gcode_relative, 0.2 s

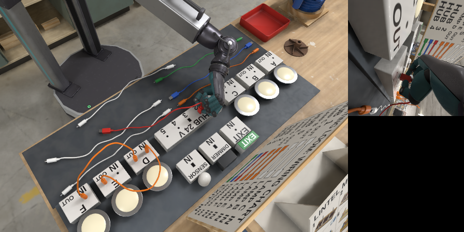R 810 -272 59, -46 -78 -43, 86 -51 1, 0, tips 17 35 104, 19 59 104, 7 33 78, -8 29 70, -18 31 63. Base. Camera 928 -684 769, -22 44 -87, 88 47 1

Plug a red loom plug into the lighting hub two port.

G91 G1 X-0.2 Y-0.9 Z-2.2 A0.0 B0.0 C0.0 S0.4
M100 (middle) 0.0 -0.7 -2.2
M100 (ring) 0.2 -0.4 -0.9
M100 (little) -0.6 -0.4 -1.9
